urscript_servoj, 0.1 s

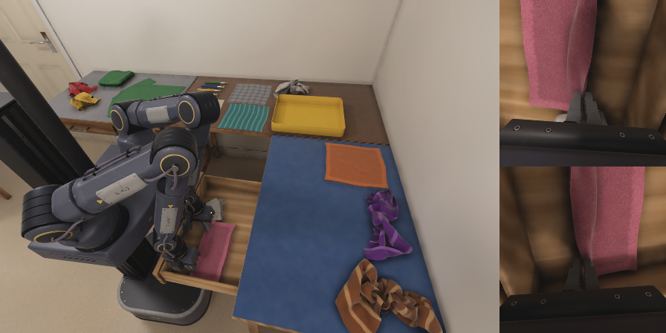R joints -27 79 -25 130 -4 -28 -62, 297 -149 726, 15 -1 -99, 99 -7 15, 5. L joints -25 78 2 119 -124 28 58, 309 17 726, 15 -1 -99, -99 7 -15, 6. Torso joints 575. Base. Camera 592 -444 1589, -13 68 -72, 99 13 -5
servoj([-0.4669, 1.3767, -0.4328, 2.2690, -0.0781, -0.4963, -1.0789]) # right
rq_move(242) # right
servoj([-0.4423, 1.3689, 0.0287, 2.0707, -2.1722, 0.4910, 1.0143]) # left
rq_move(242) # left
set_torso([0.575])
set_base([0.000, 0.000, 0.0000])

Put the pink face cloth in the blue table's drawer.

servoj([-0.4654, 1.3781, -0.4325, 2.2680, -0.0790, -0.4965, -1.0789]) # right
rq_move(222) # right
servoj([-0.4391, 1.3698, 0.0286, 2.0713, -2.1753, 0.4917, 1.0146]) # left
rq_move(221) # left
set_base([0.000, 0.000, -0.0002])
